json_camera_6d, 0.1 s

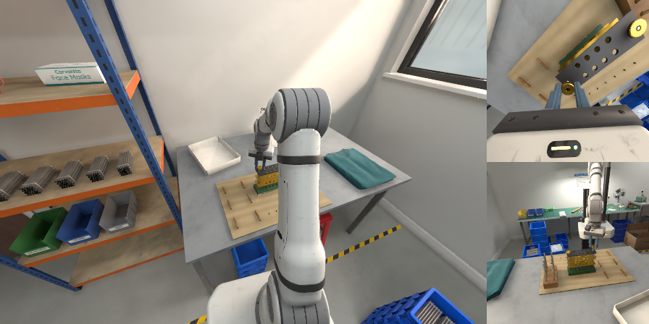R 84 25 823, 0 77 64, 96 18 -22, 24. Base. Camera 1559, 0 -77 -64
{"arm": {"position": [0.084, 0.025, 0.823], "rotation": [0.281, -0.618, 0.734, 0.960, 0.180, -0.216], "gripper": 0.024}, "base": [0.000, 0.000, 0.000]}

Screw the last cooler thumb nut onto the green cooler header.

{"arm": {"position": [0.084, 0.029, 0.827], "rotation": [0.281, -0.618, 0.734, 0.960, 0.180, -0.216], "gripper": 0.016}, "base": [0.000, 0.000, 0.000]}
